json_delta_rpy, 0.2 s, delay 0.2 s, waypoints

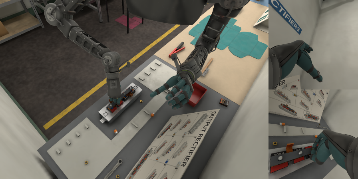R 332 -118 70, 1 0 -100, 92 39 1, 1, tips 17 35 106, 19 58 109, 7 44 67, -10 40 59. L 460 93 395, 77 -62 -15, -50 -44 -75, 96, tips 15 12 123, 21 -106 124, 4 -106 125, -13 -107 122. Base. Camera 745 87 805, -56 -16 -81, -30 95 3

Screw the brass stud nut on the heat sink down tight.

{"right": {"position": {"x": -0.7, "y": -1.4, "z": -1.1}, "rotation": {"roll": 0.1, "pitch": 0.0, "yaw": -9.7}, "thumb": {"thumb_x": 4.0, "thumb_y": 21.8, "thumb_z": -14.6}, "index": {"index_x": 4.3, "index_y": -22.6, "index_z": -16.7}, "middle": {"middle_x": 0.0, "middle_y": 0.0, "middle_z": -3.6}, "ring": {"ring_x": 0.0, "ring_y": 1.0, "ring_z": -2.2}}, "left": {"position": {"x": 0.1, "y": -0.1, "z": -0.2}, "rotation": {"roll": 0.1, "pitch": 0.0, "yaw": -0.2}, "middle": {"middle_x": 0.0, "middle_y": 0.1, "middle_z": 0.0}}, "base": {"forward": 0.5, "left": -0.1, "turn_left": 0.0}}
